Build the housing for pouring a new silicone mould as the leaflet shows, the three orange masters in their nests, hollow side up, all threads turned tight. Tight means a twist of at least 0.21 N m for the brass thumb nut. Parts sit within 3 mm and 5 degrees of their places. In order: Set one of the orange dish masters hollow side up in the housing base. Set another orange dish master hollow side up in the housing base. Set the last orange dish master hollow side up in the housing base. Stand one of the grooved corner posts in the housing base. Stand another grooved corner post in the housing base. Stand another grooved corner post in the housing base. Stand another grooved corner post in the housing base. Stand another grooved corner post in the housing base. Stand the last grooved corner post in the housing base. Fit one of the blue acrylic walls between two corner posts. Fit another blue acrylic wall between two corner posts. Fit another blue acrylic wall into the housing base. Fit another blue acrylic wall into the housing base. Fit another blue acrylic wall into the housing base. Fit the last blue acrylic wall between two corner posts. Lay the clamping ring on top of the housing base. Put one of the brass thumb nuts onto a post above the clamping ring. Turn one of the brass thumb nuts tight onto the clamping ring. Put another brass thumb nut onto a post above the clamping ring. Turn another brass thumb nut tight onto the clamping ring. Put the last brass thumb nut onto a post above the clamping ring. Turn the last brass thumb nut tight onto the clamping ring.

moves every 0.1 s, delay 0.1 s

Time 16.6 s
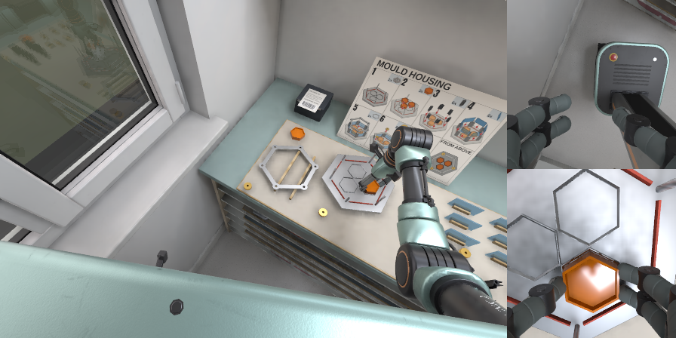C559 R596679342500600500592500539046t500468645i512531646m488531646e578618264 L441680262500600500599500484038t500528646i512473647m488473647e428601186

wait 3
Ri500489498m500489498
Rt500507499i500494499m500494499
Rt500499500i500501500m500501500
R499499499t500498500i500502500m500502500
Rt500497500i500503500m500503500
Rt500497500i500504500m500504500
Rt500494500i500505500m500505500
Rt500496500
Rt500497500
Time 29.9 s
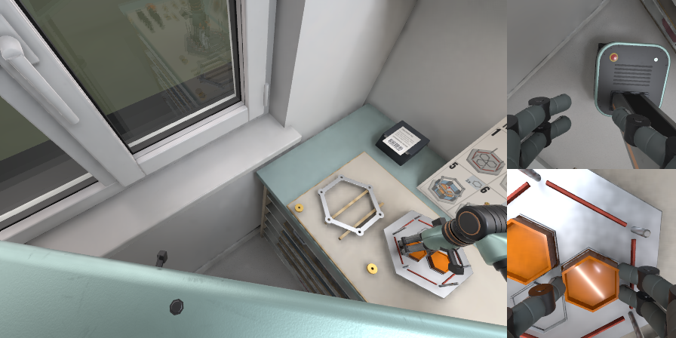C559 R614676289499600501400499500046t500468645i512531647m488531647e612605210 L441680262500600500599500484038t500528646i512473647m488473647e428601186

hold
R500499500
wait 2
R499500500
R499499500
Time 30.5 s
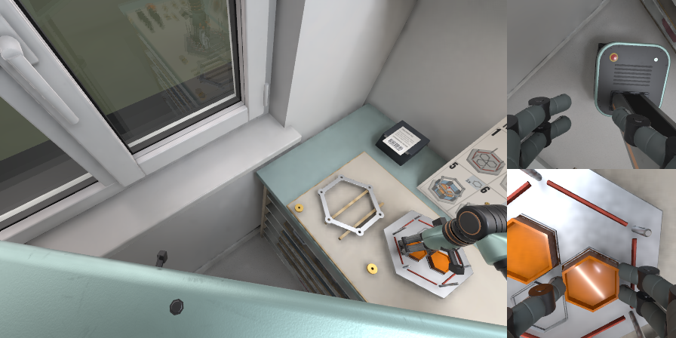C559 R614676289499600501400499500046t500468645i512531647m488531647e612604210 L441680262500600500599500484038t500528646i512473647m488473647e428601186

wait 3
Rt500513497i500490498m500490498
R499500500t500505499i500496499m500496499
R499501499t500499500i500501500m500501500
Rt500498500i500502500m500502500
Rt500497500i500503500m500503500
R500501500t500496500i500504500m500504500
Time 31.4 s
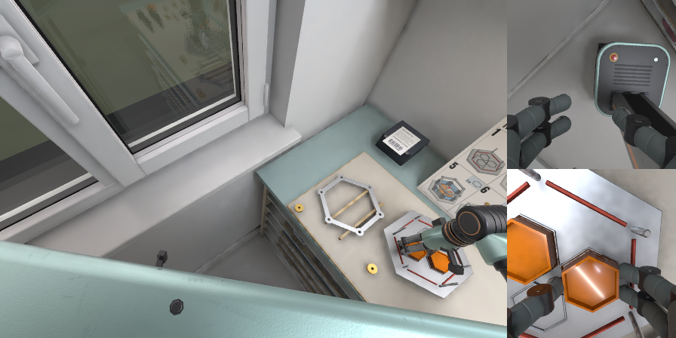C559 R614676289499600501400499500050t500466645i512533647m488533647e612605210 L441680262500600500599500484038t500528646i512473647m488473647e428601186

Rt500494500i500506500m500506500
Rt500496500i500504500m500504500
Ri500503500m500503500
hold
